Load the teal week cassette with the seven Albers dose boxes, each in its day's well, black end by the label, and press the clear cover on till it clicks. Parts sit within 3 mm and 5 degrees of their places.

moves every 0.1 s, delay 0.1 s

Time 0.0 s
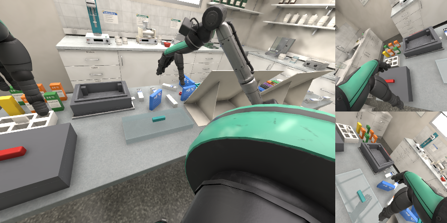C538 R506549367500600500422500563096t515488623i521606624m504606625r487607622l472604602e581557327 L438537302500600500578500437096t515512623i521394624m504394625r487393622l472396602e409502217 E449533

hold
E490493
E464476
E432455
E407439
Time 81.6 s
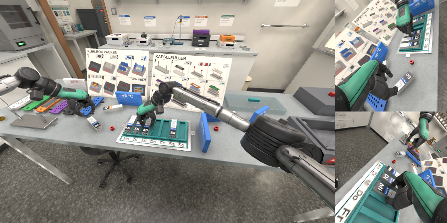C541 R470609353501600501400501510012t515529624i516566625m507545562r490543556l478541551e558562298 L401595360500600499420500440017t515476624i515431625m507457574r490460566l478461559e377543266 E503536

Rt500499500i500501500
Rt500498500i500502500
Ri500502500
hold
Ri500502500
R500497500i500503500
R500491500
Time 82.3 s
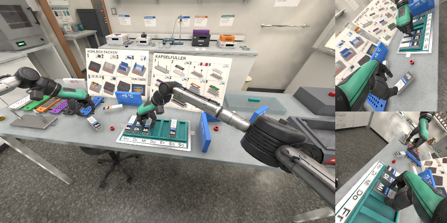C541 R470609353501600501400501510015t515526624i516567625m507545562r490543556l478541551e558562298 L401595360500600499420500440017t515476624i515430625m507457574r490460566l478461559e377543266 E503536

R500484500
R500479500t500499500i500499500m500499502r500499502l500499501
R502472500t500498500i500499500m500498507r500497503l500499503
R505464500m500498507r500498506l501498506
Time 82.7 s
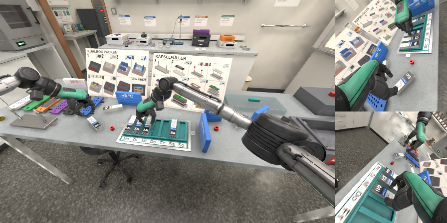C541 R470603353501600501400501510016t515526624i516569625m507545563r490543556l478541551e559560299 L401595360500600499420500440017t515476624i515431625m507457574r490460566l478461559e377543266 E503536

R516461498m500499507r500500505
R531461497500501500500i500501500m500500505r500500503e529485500
R544470495m500500502r500500502l500500502e539490495
R552481494499501500500m500500502r500500502l500500502e543497489
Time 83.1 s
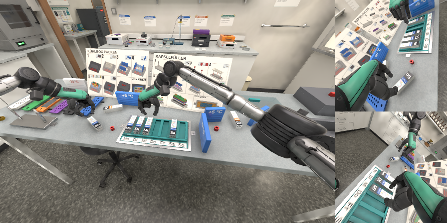C541 R480586352501600501401501511017t515525624i516569625m507543572r490541563l479539557e570553299 L401595360500600499420500440017t515476624i515431625m507457574r490460566l478461559e377543265 E503536

R556491494499501500500r500500502e543502485
R557498494499501500500r500500502l500500502e543503482
R557501493499501500500
R558500493499502500500m500501501r500499501
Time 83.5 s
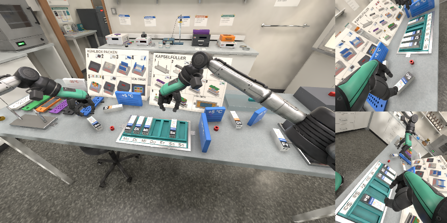C541 R502583350501600501401500512017t515525624i516570625m507543573r490541565l478539559e588554292 L401595360500600499420500440017t515476624i515431625m507457574r490460566l478461559e377543265 E503536

R558500494
R558500494499501500500
R558501494499501500500
R558500494e528495474
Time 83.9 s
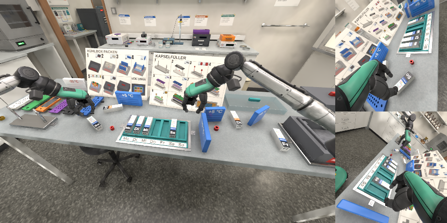C541 R527583348500600501401500515017t515525624i516570625m507544574r490540566l478539560e602555281 L401595360500600499420500440017t515476624i515431625m507457574r490460566l478461559e377543265 E503536

R557500494499501500500e526493474
R557499494499502500500
R557500494
R557500494500501500500
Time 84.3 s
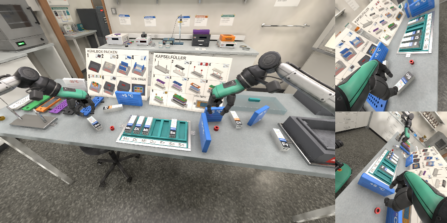C541 R551583346500600501401500517017t515525624i516570625m507544574r490540566l478539560e612553270 L401595360500600499420500440017t515476624i515431625m507457574r490460566l478461559e377543265 E503536

R557501494500501500500
R557503494
R556505494500502500500
R556509494
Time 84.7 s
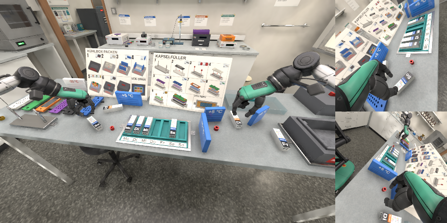C541 R572583344500600501402500518017t515525624i516570625m507544574r490540566l478539560e617552264 L401595360500600499420500440017t515476624i515431625m507457574r490460566l478461559e377543265 E503536

R555514494e507494487
R554518495499501499500
R550519495
R545521495500501499500
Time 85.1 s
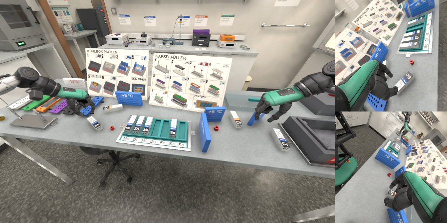C541 R595589342500600501402499520017t515525624i516570625m507544574r490540566l478539560e620550258 L401595360500600499420500440017t515476624i515431625m507457574r490460566l478461559e377543265 E503536

R540520496
R536520496500501499500
R529517497
R523513498500501500500
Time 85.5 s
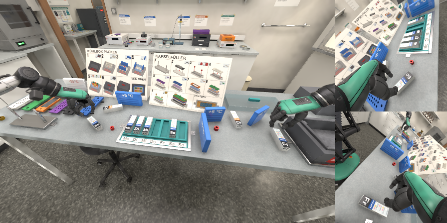C541 R614599340500600500402500521017t515525624i516570625m507544574r490540566l478539560e619552259 L401595360500600499420500440017t515476624i515431625m507457574r490460566l478461559e377543265 E503536

R514508499
R506503499
R501500500
hold
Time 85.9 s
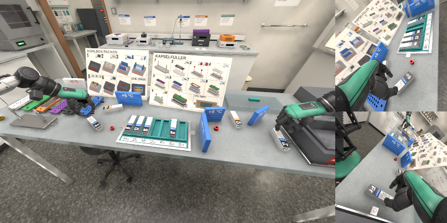C541 R619602340499600500402499522017t515525624i516570625m507544574r490540566l478539560e618552259 L401595360500600499420500440017t515476624i515431625m507457574r490460566l478461559e377543265 E503536

hold
hold
R500503495500499500500t500494500i500506500
R500507491
R501509490500499500500
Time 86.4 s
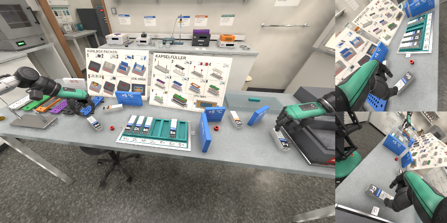C541 R619603339500600500402500521022t515522624i516573625m507544574r490540566l478539560e619552259 L401595360500600499420500440017t515476624i515431625m507457574r490460566l478461559e377543265 E503536

R501510493500498499500
R501511496i499500500
R500511498
R500511499
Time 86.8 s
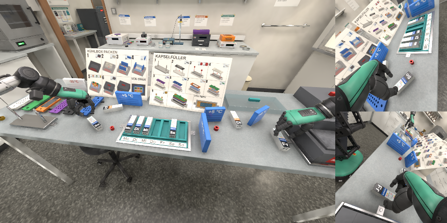C541 R620607336501600500402501519026t515519624i515575625m507544574r490540566l478539560e620553256 L401595360500600499420500440017t515476624i515431625m507457574r490460566l478461559e377543266 E503536

R500510500
R500506500
hold
hold
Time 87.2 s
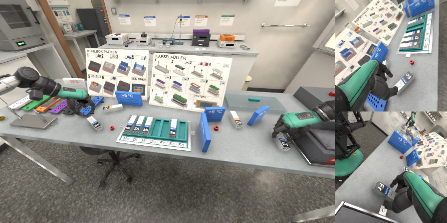C541 R619611336500600500402500519026t515519624i515575625m507544574r490540566l478539560e619554257 L401595360500600499420500440017t515476624i515431625m507457574r490460566l478461559e377543265 E503536

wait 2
Rt500506500i500495500
Rt500511500i500490500
Rt500512500i501489500
Rt500502500i501498500
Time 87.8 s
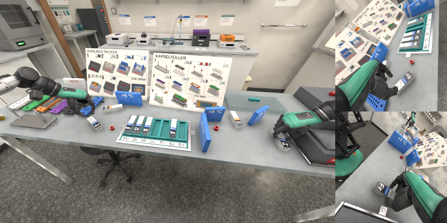C541 R619611336500600500402500519015t515526624i515569625m507544574r490540566l478539560e619554256 L401595360500600499420500440017t515476624i515430625m507457574r490460566l478461559e377543265 E503536

Rt500505499i501495499m500500498r500500499l501500499
Rt501510497i501490497m500500497r500500497l501500497
Rt501513496i501487496m500500497
Rt501513496i502487496m500500497r500500497l501500497
